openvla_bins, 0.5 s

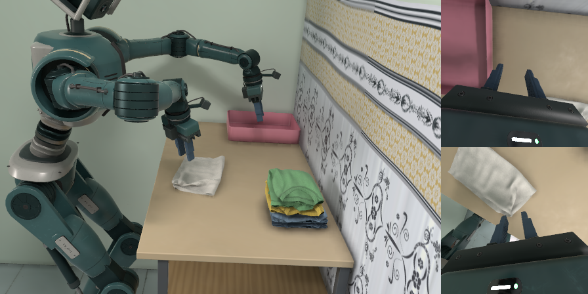R -99 19 1355, 12 80 58, 69 36 -63, 29. L 144 -115 1708, 22 91 36, -13 39 -91, 47. Base. Camera 646, 6 -93 -37

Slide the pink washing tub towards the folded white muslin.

129 123 135 119 163 146 68 142 120 168 124 111 123 113 128 128 128
